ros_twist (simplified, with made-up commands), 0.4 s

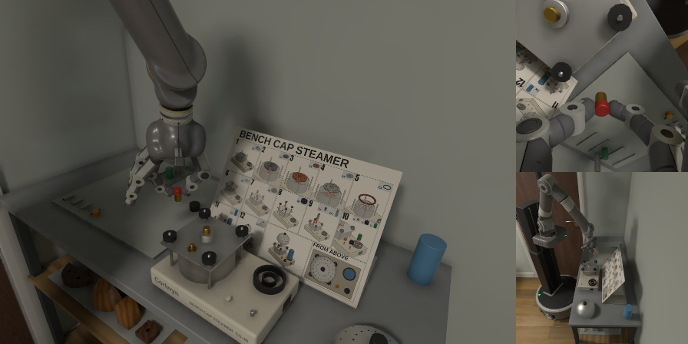R 479 76 986, 4 21 -98, -94 35 4, 12, tips 0 -19 174, 30 95 176, 0 16 177, -30 95 176. Base. Camera 282 -511 1342, 51 73 -45, 84 -54 7

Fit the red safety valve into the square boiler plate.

twist: {linear: {x: -0.034, y: -0.216, z: 0.002}, angular: {x: -0.02, y: -0.01, z: -0.11}}
gripper: {position: 0.000}
thumb: {thumb_x: 0.000, thumb_y: 0.000, thumb_z: 0.000}
index: {index_x: 0.000, index_y: 0.000, index_z: 0.000}
middle: {middle_x: 0.000, middle_y: 0.000, middle_z: 0.000}
ring: {ring_x: 0.000, ring_y: 0.000, ring_z: 0.000}
cmd_vel: {linear: {x: 0.000, y: 0.000}, angular: {z: 0.000}}
